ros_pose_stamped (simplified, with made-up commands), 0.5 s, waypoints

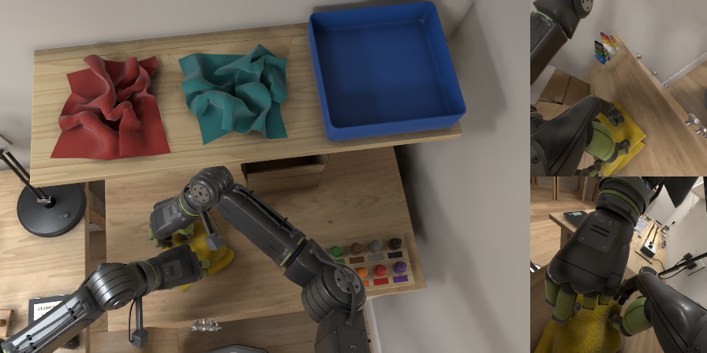R 509 -10 36, -12 0 -99, -3 100 0, 22, tips 15 29 124, 23 67 125, 6 65 125, -10 41 62, -21 40 56. L 433 -19 30, 19 0 -98, -4 100 -1, 33, tips 15 -23 124, 23 -71 126, 6 -71 125, -10 -40 66, -21 -39 59. Base. Camera 277 -144 1044, 31 -8 -95, -22 -98 1
right_pose: {position: {x: 0.5088, y: -0.0101, z: 0.0355}, orientation: {x: 0.016, y: -0.998, z: 0.000, w: 0.060}}
right_gripper: {position: 0.0222}
right_thumb: {thumb_x: 0.0150, thumb_y: 0.0288, thumb_z: 0.1241}
right_index: {index_x: 0.0235, index_y: 0.0668, index_z: 0.1251}
right_middle: {middle_x: 0.0062, middle_y: 0.0652, middle_z: 0.1248}
right_ring: {ring_x: -0.0096, ring_y: 0.0410, ring_z: 0.0619}
right_little: {little_x: -0.0215, little_y: 0.0399, little_z: 0.0560}
left_pose: {position: {x: 0.4330, y: -0.0189, z: 0.0301}, orientation: {x: -0.020, y: 0.995, z: -0.002, w: 0.097}}
left_gripper: {position: 0.0327}
left_thumb: {thumb_x: 0.0153, thumb_y: -0.0230, thumb_z: 0.1241}
left_index: {index_x: 0.0233, index_y: -0.0706, index_z: 0.1256}
left_middle: {middle_x: 0.0065, middle_y: -0.0707, middle_z: 0.1249}
left_ring: {ring_x: -0.0096, ring_y: -0.0405, ring_z: 0.0656}
left_little: {little_x: -0.0213, little_y: -0.0391, little_z: 0.0595}
base: {forward: 0.0000, left: 0.0000, turn_left: 0.000}

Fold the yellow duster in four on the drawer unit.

right_pose: {position: {x: 0.5079, y: -0.0099, z: 0.0302}, orientation: {x: 0.016, y: -0.998, z: 0.000, w: 0.060}}
right_gripper: {position: 0.0226}
right_thumb: {thumb_x: 0.0152, thumb_y: 0.0282, thumb_z: 0.1244}
right_index: {index_x: 0.0235, index_y: 0.0667, index_z: 0.1251}
right_middle: {middle_x: 0.0062, middle_y: 0.0649, middle_z: 0.1248}
right_ring: {ring_x: -0.0095, ring_y: 0.0408, ring_z: 0.0639}
right_little: {little_x: -0.0206, little_y: 0.0396, little_z: 0.0583}
left_pose: {position: {x: 0.4349, y: -0.0188, z: 0.0219}, orientation: {x: -0.020, y: 0.995, z: -0.002, w: 0.096}}
left_gripper: {position: 0.0331}
left_thumb: {thumb_x: 0.0154, thumb_y: -0.0228, thumb_z: 0.1241}
left_index: {index_x: 0.0233, index_y: -0.0708, index_z: 0.1257}
left_middle: {middle_x: 0.0064, middle_y: -0.0710, middle_z: 0.1250}
left_little: {little_x: -0.0209, little_y: -0.0391, little_z: 0.0592}
